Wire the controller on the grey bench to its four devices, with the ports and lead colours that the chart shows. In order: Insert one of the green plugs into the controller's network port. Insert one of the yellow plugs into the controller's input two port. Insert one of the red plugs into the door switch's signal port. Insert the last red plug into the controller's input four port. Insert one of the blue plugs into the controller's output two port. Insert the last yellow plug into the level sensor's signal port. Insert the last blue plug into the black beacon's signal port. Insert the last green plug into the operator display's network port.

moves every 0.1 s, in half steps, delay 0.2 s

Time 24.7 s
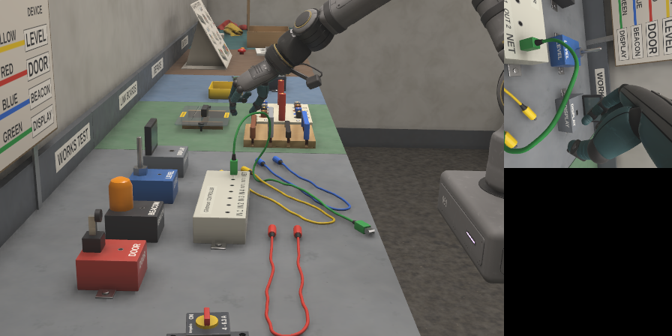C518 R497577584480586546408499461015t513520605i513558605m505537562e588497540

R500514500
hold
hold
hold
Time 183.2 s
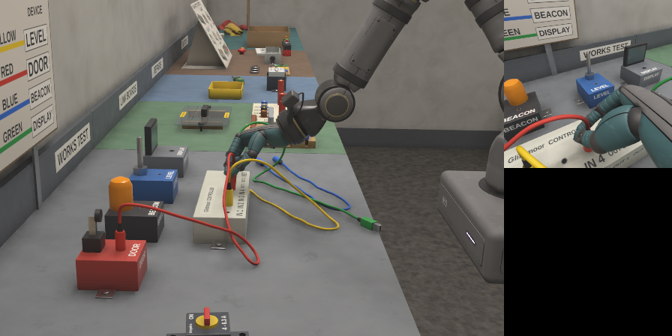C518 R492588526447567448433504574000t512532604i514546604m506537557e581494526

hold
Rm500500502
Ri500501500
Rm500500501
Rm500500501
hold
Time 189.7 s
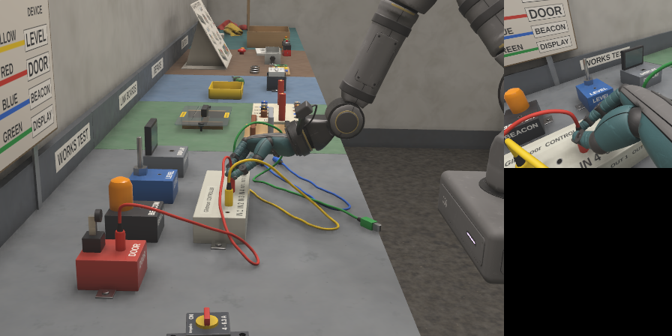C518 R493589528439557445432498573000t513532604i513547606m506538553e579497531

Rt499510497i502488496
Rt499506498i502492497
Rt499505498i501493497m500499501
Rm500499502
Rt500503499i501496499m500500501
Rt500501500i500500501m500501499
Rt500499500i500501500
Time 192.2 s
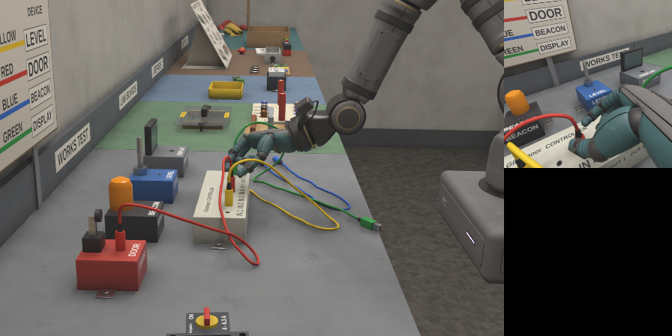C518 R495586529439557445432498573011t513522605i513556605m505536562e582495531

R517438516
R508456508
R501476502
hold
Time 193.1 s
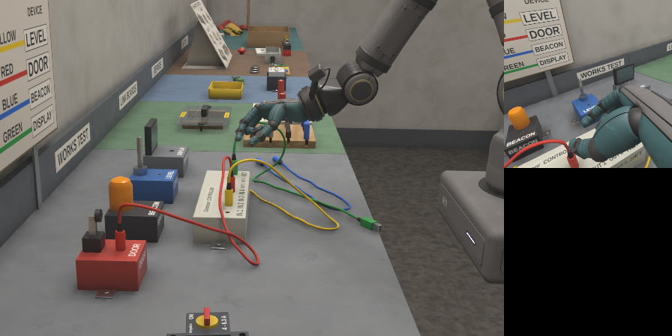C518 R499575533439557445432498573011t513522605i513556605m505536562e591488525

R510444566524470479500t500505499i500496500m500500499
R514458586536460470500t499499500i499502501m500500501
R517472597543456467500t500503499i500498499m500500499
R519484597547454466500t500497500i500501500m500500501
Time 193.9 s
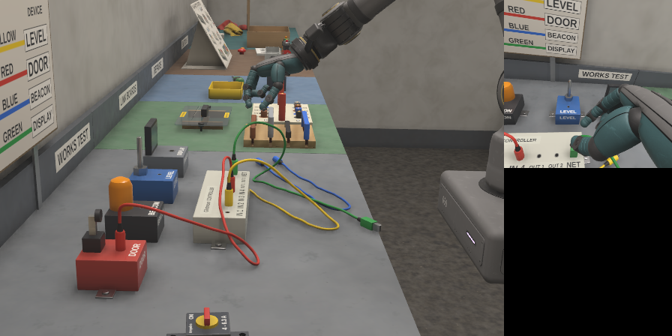C518 R504563556477586455409498542008t513525604i513555605m505536563e594488527

R519498583557452487500
R519500583558452492500
R521502581557450496500
R523506582558452498500
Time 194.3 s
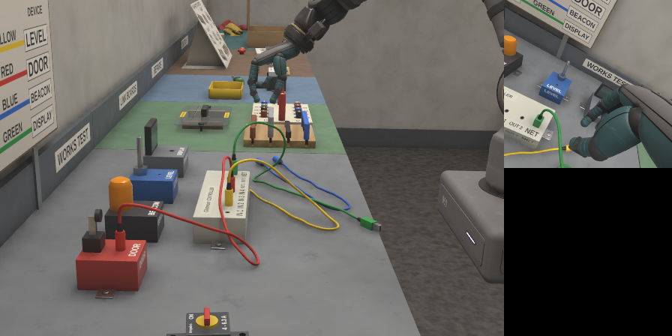C518 R508563571496598481401498514009t513524605i513555605m505536563e591491531

R522512584557452502500
R524522584558452508500
R525534582557452512500
R523554574554452515500
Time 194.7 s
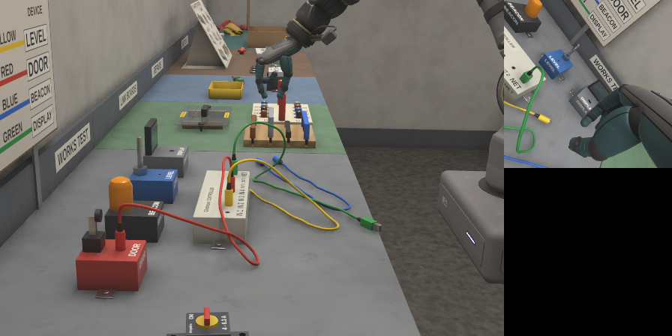C518 R512565586497599513401499485009t513524605i513555605m505536563e591493535

R520572563551454519500
R514578543537466515500
R509570523522480510500
R502548509
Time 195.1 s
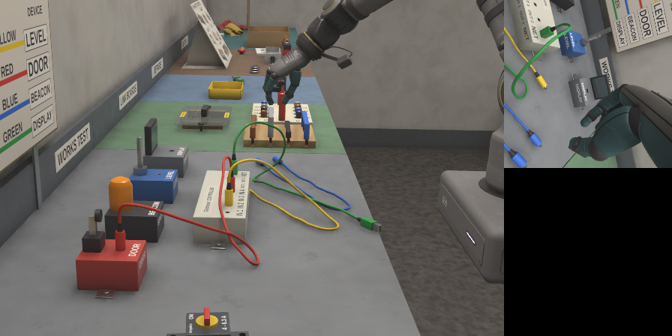C518 R515574599482590540409499459009t513524605i513555605m505536563e595498543

hold
hold
hold
hold
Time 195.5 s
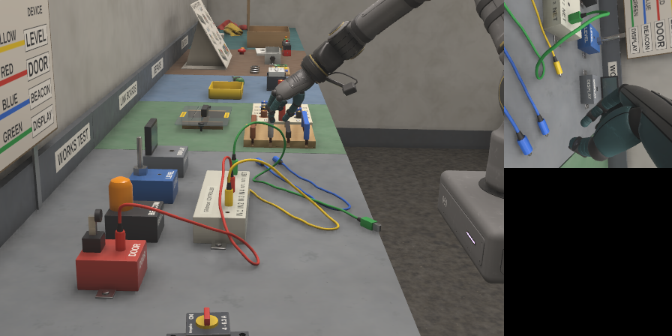C518 R516581601477587544411500454009t513524605i513555605m505536563e596500546

R503522503500504500500
R505548505500508500500
R508584510500514500500e507538539
R509602513500516500500e510552550
R509598513500514500500e510556550
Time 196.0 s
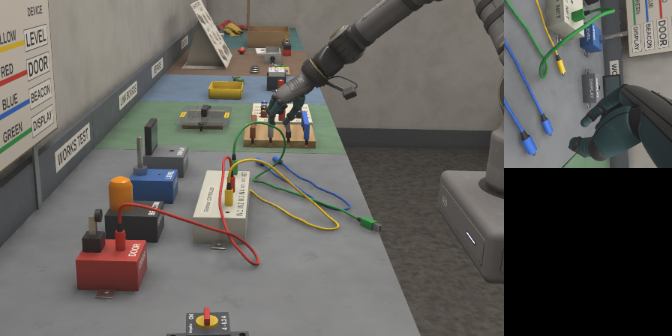C518 R517586602478587545410500456009t513524605i513555605m505536563e596503549

R506580510500510500500e509550539
R502560507e507542531
R499546504e504534524
R500528502e502522515
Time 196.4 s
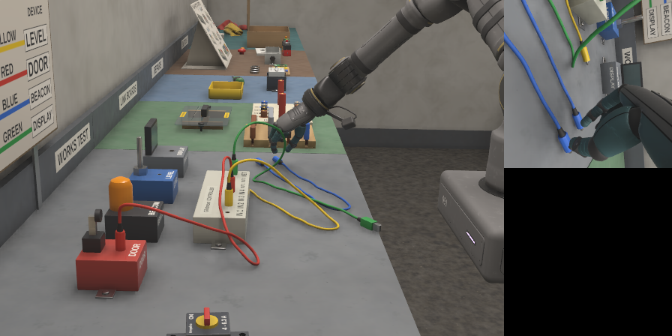C518 R518602604481587546407500463009t513524605i513555605m505536563e598511556

Re500510506
R500504500
hold
hold
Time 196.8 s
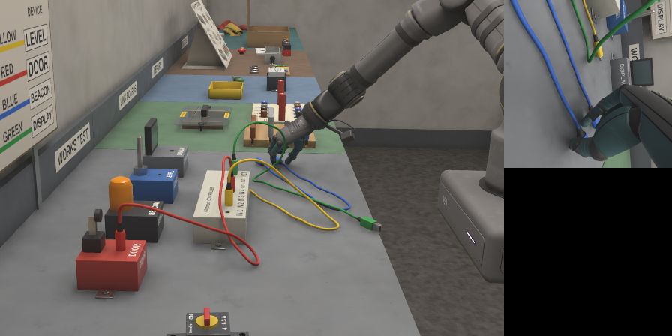C518 R518606604481587546407500464009t512524605i513555605m505536563e598514558

Rt501506500i500496500
hold
Rt501506500i500496500
Rt501506500i501495500
Rt501506500i501495500
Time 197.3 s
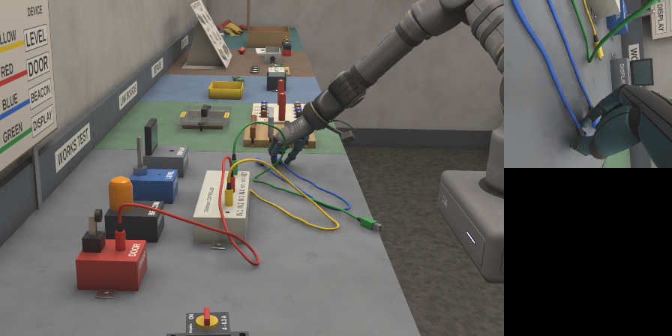C518 R518606604481587546407500464004t512528605i513553605m505536563e598514558

Rt501506500i501494500
Rt501506500i501493500
Rt501503499i501496499
Rt501507497i501492497m500500498
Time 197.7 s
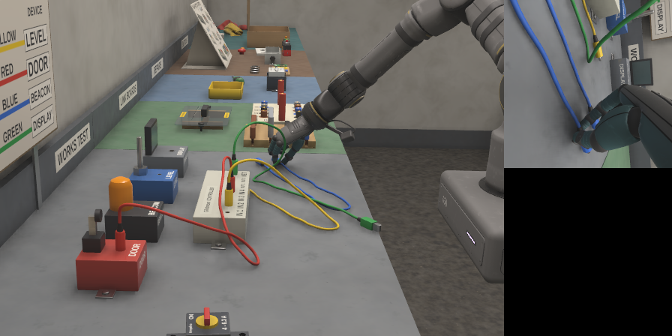C518 R518606604481587546407499464000t512533605i513550606m505536563e598514558

Rt501511495i502488495m500500497
hold
Rt501511496i502487495m500500497
Rm500500497
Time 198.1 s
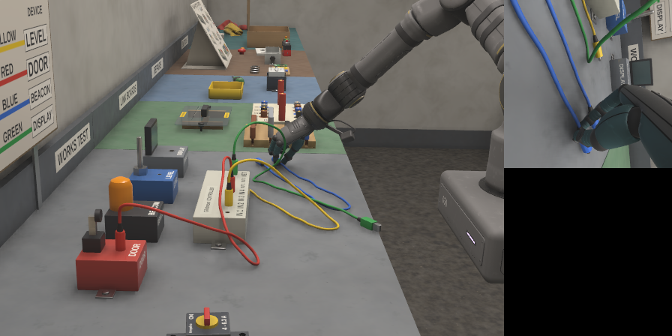C518 R518606604481587546407499464000t513534604i513550606m505536561e598514558

hold
Rm500500497
hold
R500498500
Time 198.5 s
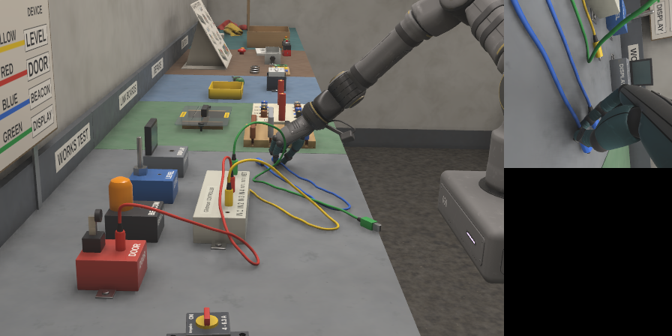C518 R518606604481587546407499464000t512534604i513549606m505537557e598514558

R502478499m500500498
R503450495498502500500
R506418491487516509500t501508497i502491497m500500498e514446467
R507398489473530518500t501506498i501493498m500501499e528442464
R509392490462542528500m500501500
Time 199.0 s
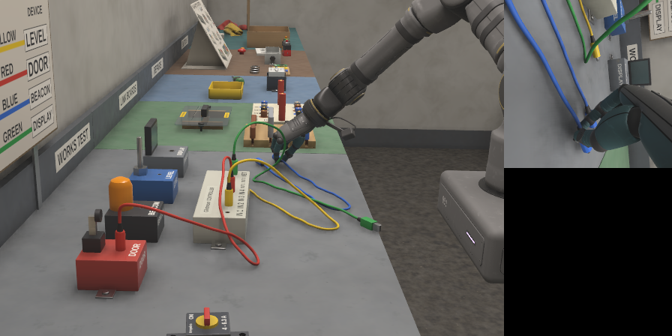C518 R518602604481587546407499464000t512534604i513549606m505537555e598509555

R507392487459546533500m500500501
R503396480458546537500
R499402471457546541500t501508498i501491497
R494412457457544541500t501509497i502490497e566474475
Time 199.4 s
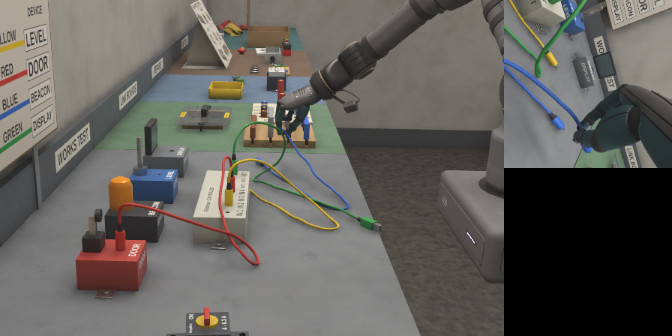C518 R520584602477592533403479489000t512533604i513549606m505537555e605500549

R489420444456542543500t501510497i502489497m500501499e563478477
R482432430456540543500t501511496i502488496e538470462
R477442420454540542500t502513495m500501498
R472454415453540542500
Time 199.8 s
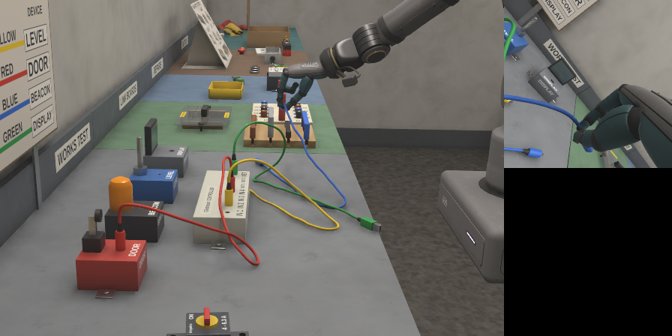C518 R518569594461590518412458521000t512533605i514549606m505538554e615495544

R469458410451542539500t503512496i502488495
R466464405449540539500t502512496
R461468398449540539500
R456476394447538538500
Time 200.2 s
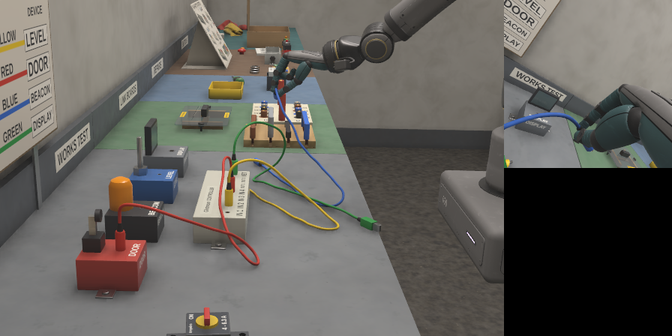C518 R513561579443582506432449552000t512534605i513548606m505538553e610487530

R450482393446536536500
R446492394442536533500
R444502395441536529500
R445516400440540524500
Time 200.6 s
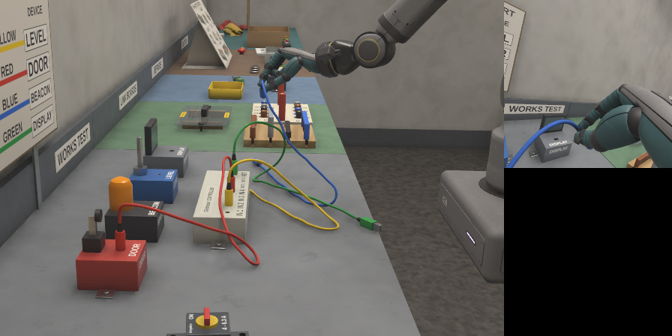C518 R505556561426568497457456579000t511533605i514548605m505538553e604484521

R448534409443542521500e444526544
R460556430445548515500t503510497i501492497e428542565
R474578456450550510500t502507498i500495498m500499501
R489606485466538504500m500499502
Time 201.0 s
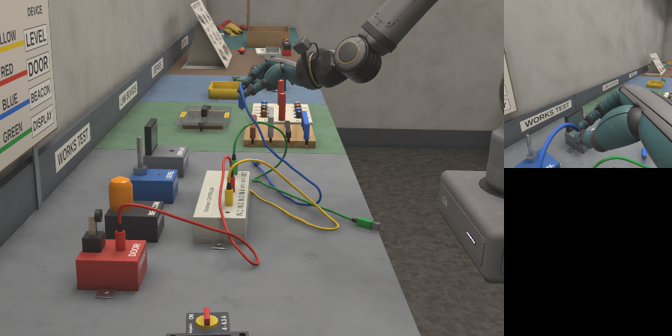C518 R495558544416554495482481596000t511533605i514548605m505538553e595487526

R499624506481522501500
R503612519m500500502
R502584523
R504546516
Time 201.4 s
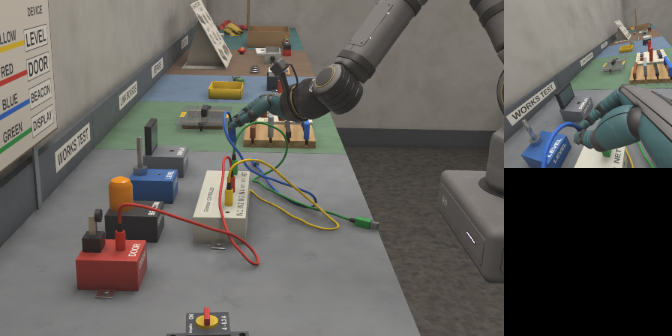C518 R493575541414551502502500600000t511533605i513549605m505537555e582499537

R502522509
hold
hold
hold
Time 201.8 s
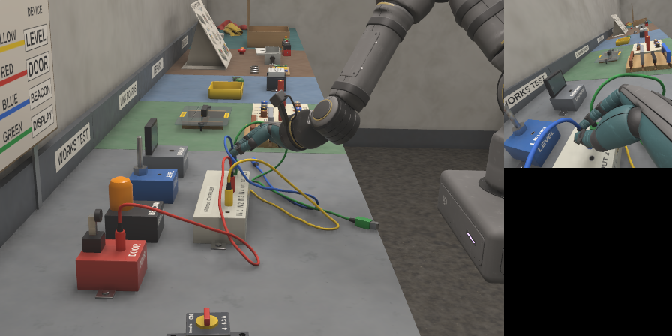C518 R494584544414551502502500600000t511533605i513549605m505537556e579503540

hold
hold
hold
hold
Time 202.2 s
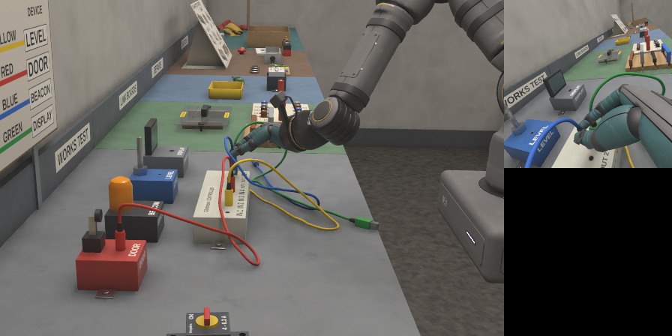C518 R493584544414551502502500600000t511533605i513549605m505537556e579503540

hold
hold
hold
hold
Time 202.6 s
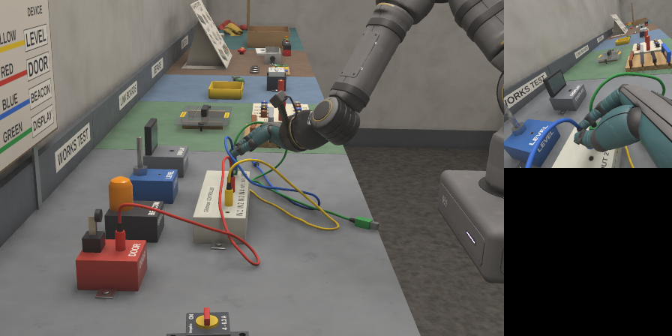C518 R493584544414551502502500600000t511533605i513549605m505537556e579503540

R499502496495500503500
R500506492491502504500
R500510490488500505500
R500512492490500506500
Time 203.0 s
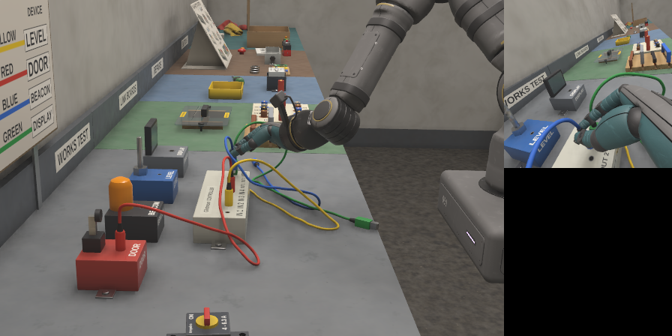C518 R493584544413550501503501600000t511533605i513549605m505537556e579503540

R500512494
R500512498e497514512
R500508500498500500500
hold
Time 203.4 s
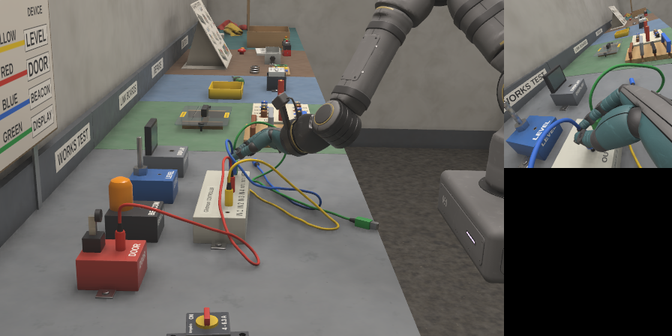C518 R493586542412547499503507600000t511533605i513549605m505537556e579505542

R500502500
hold
Ri501492498
Rt502509497i502491497
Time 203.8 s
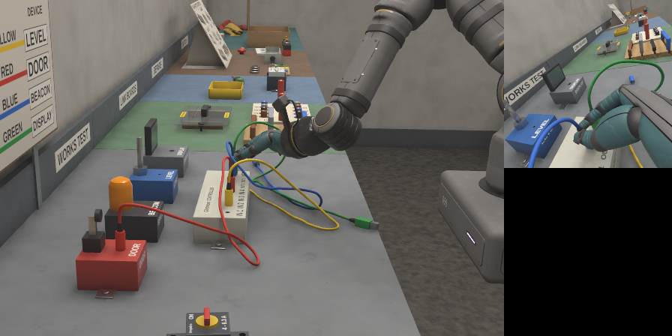C518 R494587542412548499503507600000t511533605i513549605m505537556e579506542

Rt502510497i502490497m500500499
Rt502511496i502489496m500500498
Rt501508498i500493498
Rt501507498i500494498m500500499
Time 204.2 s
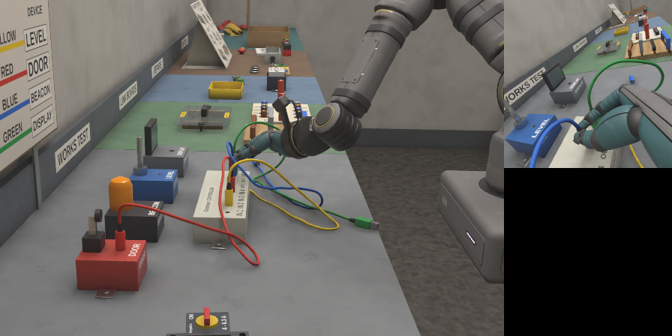C518 R494587542412548499503507600000t511533605i514548606m505537555e579506542

Rm500500501
Rt502509497i501492498
Rt502510496i501491497
Rt502511496i502490496m500500499
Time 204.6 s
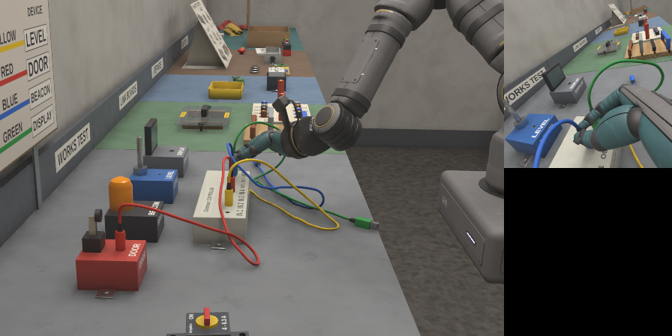C518 R494587542412548499503507600000t511533605i513548606m506537554e579506542

Rt502512496i502489496
Rt503513496i502488496m500500498
Rt502510497i501492497
Rt502511497i501490497
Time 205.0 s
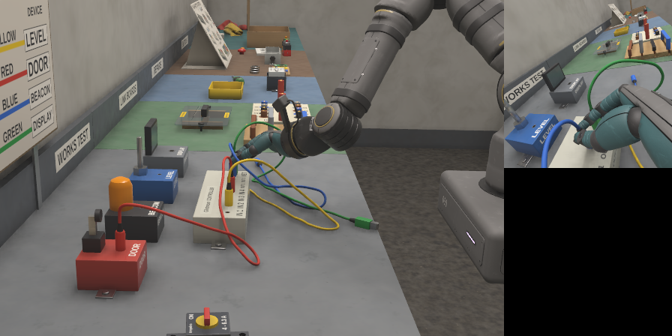C518 R494587542412548499503507600000t511533605i514548605m506537554e579506542

Rt503512496
Rt503513496i502488496
Rt503514495i502487495
R498502501t503515495i502486495
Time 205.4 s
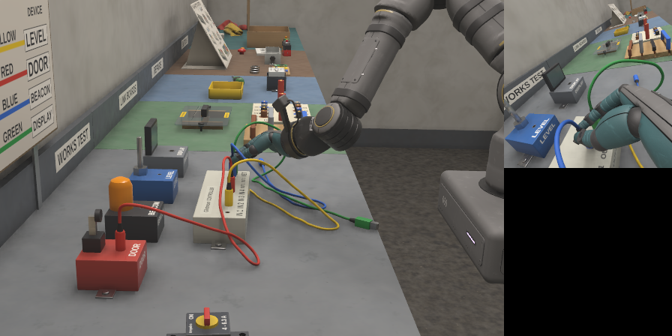C518 R494587542412548499503507600000t511533605i513548606m506537553e579506542

R499502504t503513495i502488495
R499502506t503515495i503487495
R500504506i502486495
R500504506
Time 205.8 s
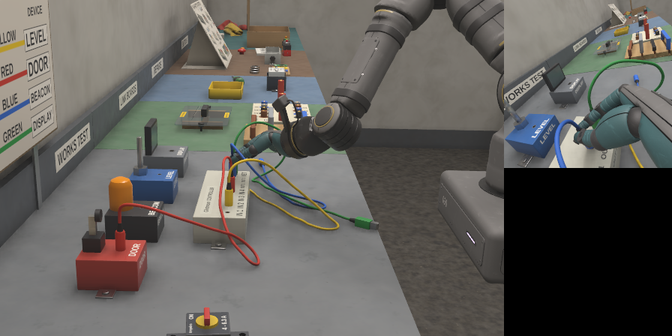C518 R494587542412548499503507600000t511533605i514548606m506537553e579506543

R500504506
hold
hold
R498504501
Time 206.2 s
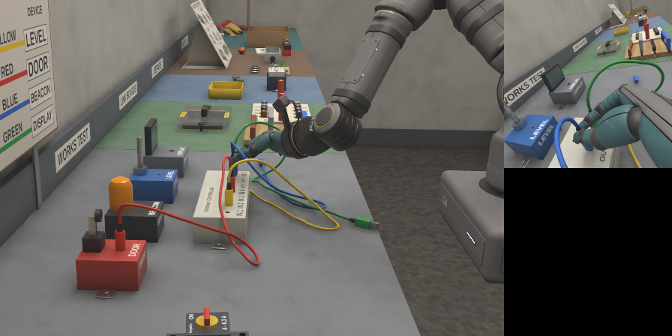C518 R494587543412547499503507600000t512533605i513548606m506537553e579506543

hold
hold
R500506500
R500506500
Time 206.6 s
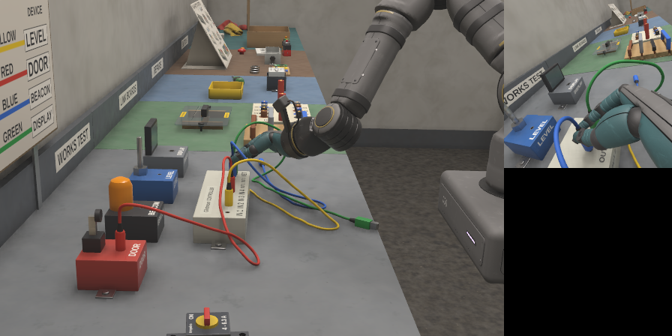C518 R494587543412547499503507600000t512533605i513548606m506537553e579506543

R500508500
R498510500
hold
R498510500
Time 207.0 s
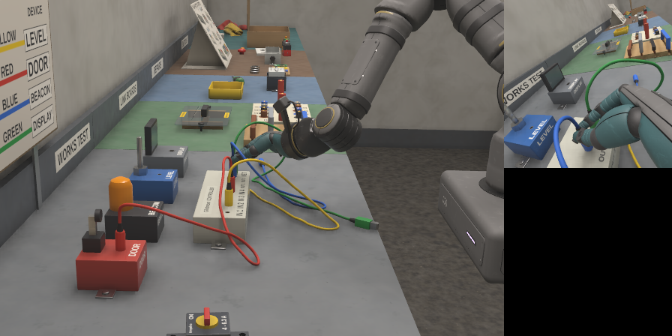C518 R494587543412547499503507600000t513533605i513548606m506537553e579506543

R500510502
hold
hold
hold
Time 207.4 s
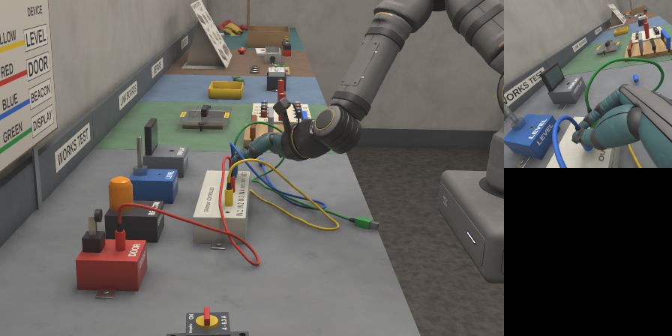C518 R494588543412547499503507600000t513533605i513548606m506537553e579507543

R498512500t499515494
R499514498
R499516498
R499518498
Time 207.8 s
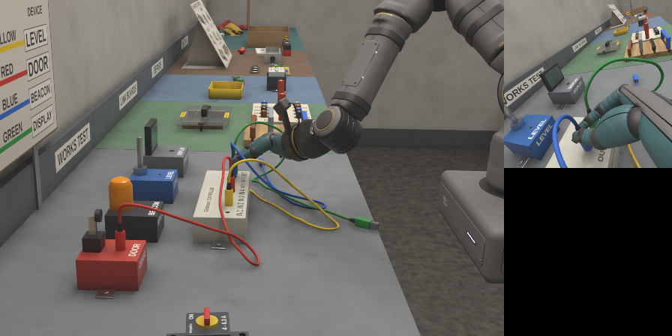C518 R494588544412547499503507600000t513533605i513548606m506537553e578507543

R498516500
R500516500
hold
Rt501516495
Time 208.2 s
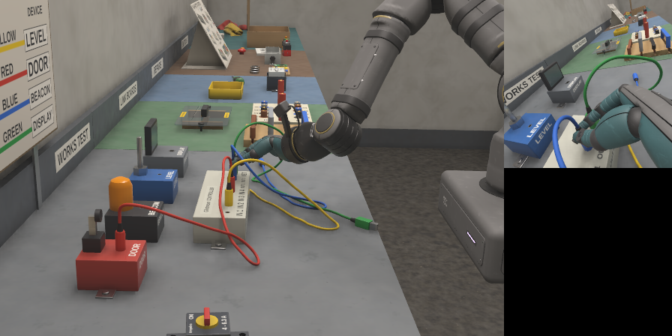C518 R494589543412547499503507600000t513533605i513547606m506537553e578508544

hold
hold
hold
R497504497
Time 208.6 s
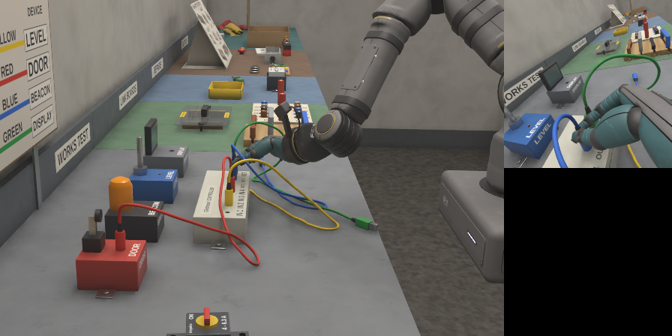C518 R494589544412547499503507600000t514533606i513547606m506537553e578508544

R497496497
R497490497
R497488497
hold
R498492500
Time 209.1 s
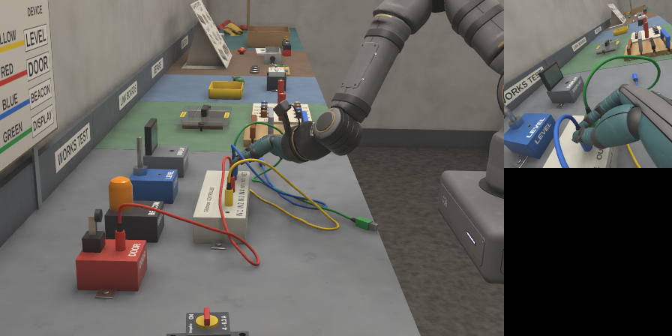C518 R494588543412548499503507600000t512534605i513548606m506537553e579506543

Rt503515494i503484494
hold
hold
R500500500
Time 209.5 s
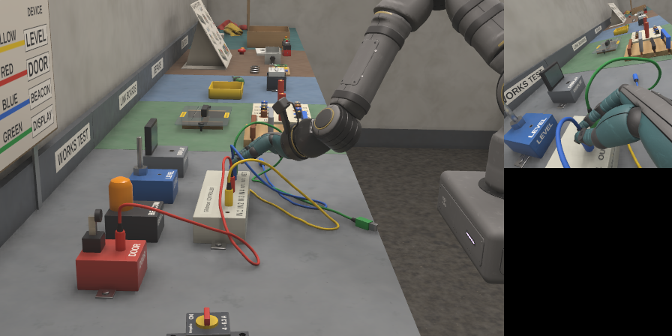C518 R494588543412548499503507600000t510534605i513548606m506537553e579506543

hold
hold
hold
hold
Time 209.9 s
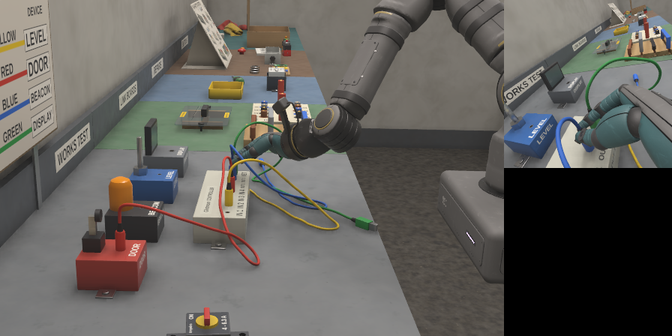C518 R494588543412548499503507600000t510535605i514548606m506537553e579506543

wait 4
Rt503512496i501487495m500500501
R500496502t503502499i500496498m500498503
Rt502491500i499505499m500499505
Rt503489499i500508499m500500505
Rt502489499i499508499m500500503
Rt501493500i500505500m500500502
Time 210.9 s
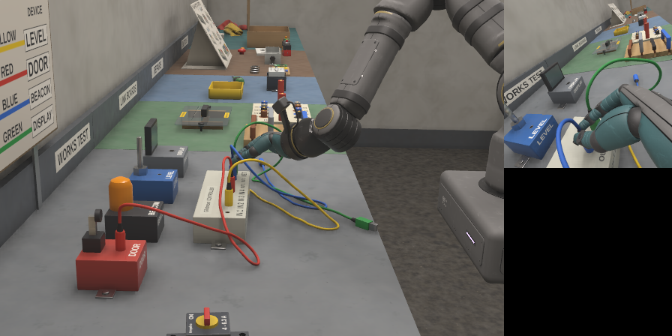C518 R494587543412548499503507600003t512528605i513552605m506536557e579506543

Rt500497500m500500502
hold
Rt500501500m500500502
R500502500i500499500
Rm500500502
R500502500
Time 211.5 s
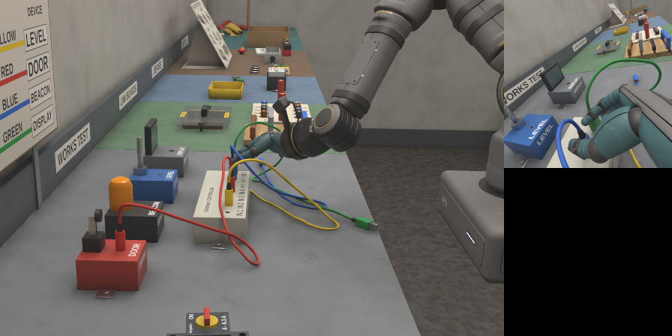C518 R494587543412548499503507600012t513522604i513557605m506536561e579506543

R508496500
R522484501
R537464501
R545444501
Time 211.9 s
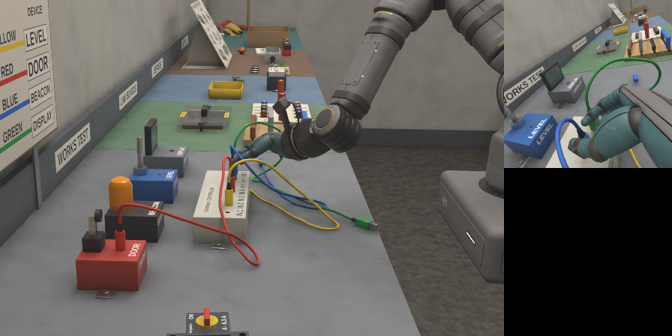C518 R494587543412548499503507600011t513523604i513556605m506536562e580505542

R539438499
R525444500
R510462500
R500478500
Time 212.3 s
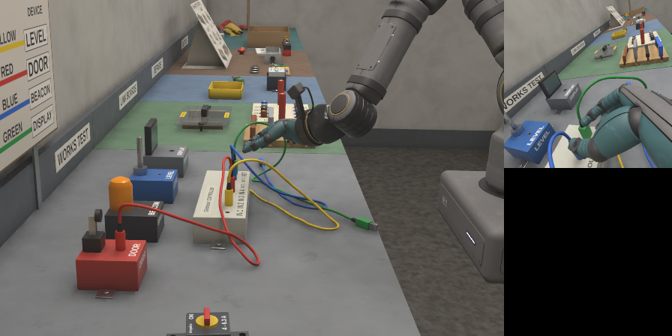C518 R501579543412548499503507600011t513523604i513556605m506536562e588495536

hold
hold
hold
R499476506t500501500i500499500
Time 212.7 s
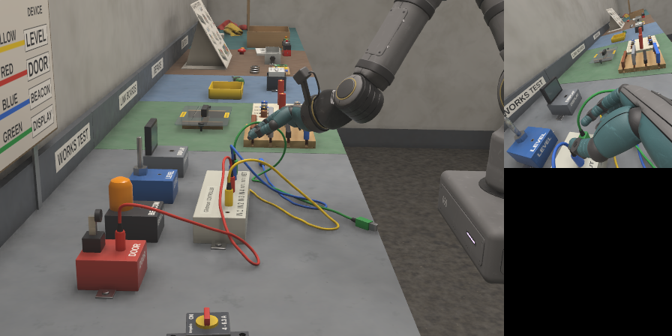C518 R502575543412548499503507600011t513523604i513556605m506536562e590493534

R497454512501496496500t500504499i500497499e535470465
R493444519501480486500t500501500i500499500
R490452524504460474500t500502500i500498500
R488464530507446465500t500506499i500495499m500500498
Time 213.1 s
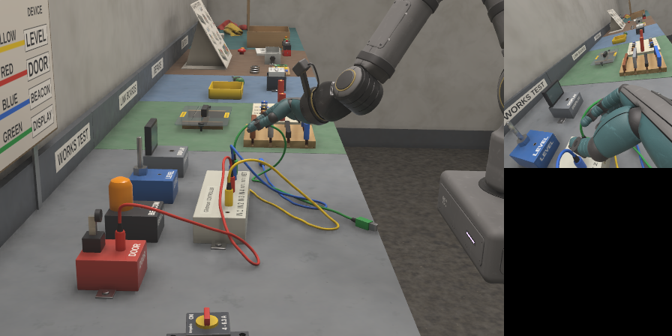C518 R501570545413550497500507600008t513525604i513554605m506536562e595489530

R487472534510440461500t500499500i499500500m499500500
R487478536514440460500
R485484535518438461500i500503501
R484488533519438464500
